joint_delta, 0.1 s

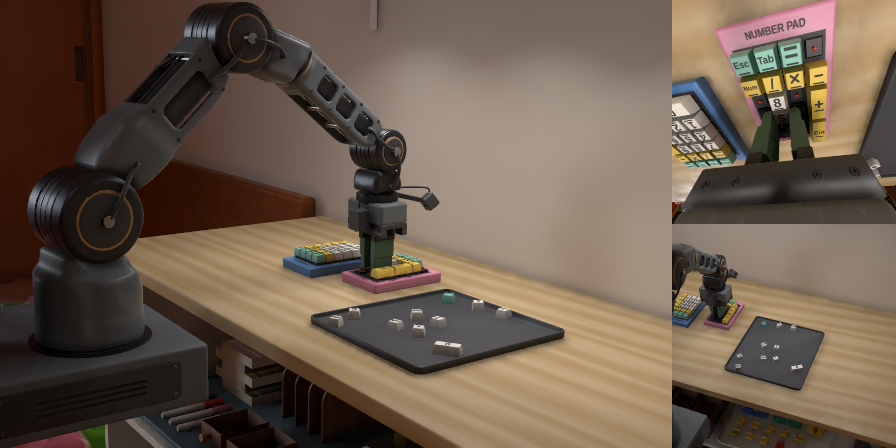R joints -6 38 89 0 52 6, 569 57 39, 1 0 -100, 1 -100 0, 16. Torso joints 375. Base. Camera -307 -1103 407, 55 81 -21, 83 -56 2

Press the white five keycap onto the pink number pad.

R501499498503508497492 T499 B500500500
